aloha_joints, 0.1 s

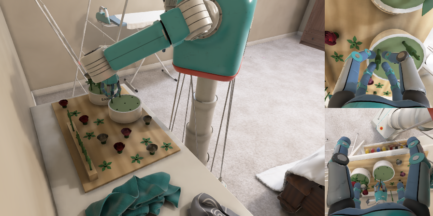R joints 84 30 -73 136 87 -90 32, 223 -63 343, 0 1 -100, 0 100 1, 126, tips 0 -73 123, 72 0 123, 0 72 123, -72 0 123. L joints 54 37 -73 91 -117 78 -5, 429 165 131, 1 1 -100, 33 -94 -1, 21, tips 0 17 123, 17 0 123, 0 -17 123, -17 0 123. Torso joints 634. Base. Camera -129 948 723, 28 -77 -58, -93 -37 4
[0.943, 0.640, -1.278, 1.597, -2.046, 1.364, -0.094, 0.16, 0.000, 0.017, 0.123, 0.017, 0.000, 0.123, 0.000, -0.017, 0.123, -0.017, 0.000, 0.123, 1.461, 0.524, -1.282, 2.375, 1.521, -1.570, 0.558, 1.00, 0.000, -0.073, 0.123, 0.072, 0.000, 0.123, 0.000, 0.072, 0.123, -0.072, 0.000, 0.123, 0.634, 0.000, 0.000, 0.000]

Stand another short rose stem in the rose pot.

[0.964, 0.666, -1.261, 1.642, -2.021, 1.396, -0.079, 0.16, 0.000, 0.017, 0.123, 0.016, 0.000, 0.123, 0.000, -0.016, 0.123, -0.017, 0.000, 0.123, 1.461, 0.523, -1.282, 2.374, 1.521, -1.570, 0.558, 1.00, 0.000, -0.073, 0.123, 0.072, 0.000, 0.123, 0.000, 0.072, 0.123, -0.072, 0.000, 0.123, 0.634, 0.000, 0.000, -0.001]
